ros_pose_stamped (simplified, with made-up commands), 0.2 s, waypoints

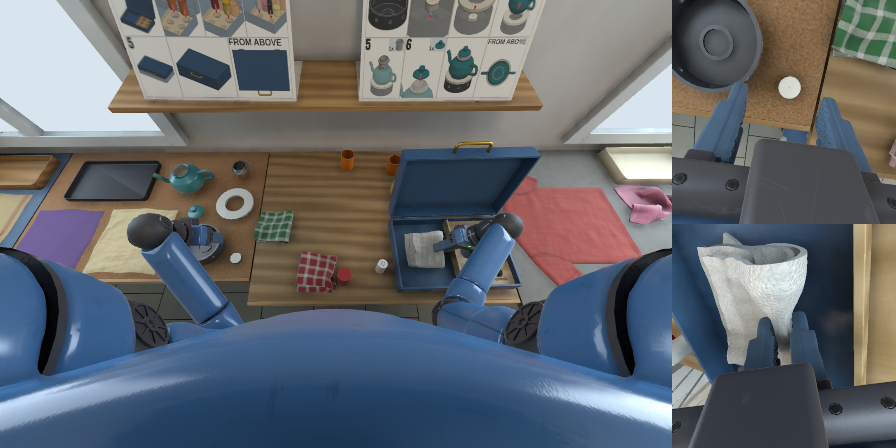R 406 -363 49, 5 50 -86, 1 -86 -50, 15. L 382 380 185, 34 0 -94, 0 -100 0, 61. Base. Head 0 63. Camera 94 0 846, 45 0 -89, 0 -100 0
right_pose: {position: {x: 0.4056, y: -0.3630, z: 0.0488}, orientation: {x: -0.965, y: 0.001, z: -0.024, w: 0.261}}
right_gripper: {position: 0.0153}
left_pose: {position: {x: 0.3816, y: 0.3803, z: 0.1854}, orientation: {x: 0.985, y: 0.001, z: 0.173, w: 0.001}}
left_gripper: {position: 0.0607}
base: {forward: 0.0000, left: 0.0000, turn_left: 0.000}
head: {pan: 0.002, tilt: 1.099}

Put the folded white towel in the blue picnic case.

right_pose: {position: {x: 0.4053, y: -0.3720, z: 0.0648}, orientation: {x: -0.969, y: 0.000, z: -0.041, w: 0.246}}
right_gripper: {position: 0.0403}
left_pose: {position: {x: 0.3816, y: 0.3806, z: 0.1854}, orientation: {x: 0.985, y: 0.001, z: 0.173, w: 0.001}}
base: {forward: 0.0000, left: 0.0001, turn_left: 0.000}
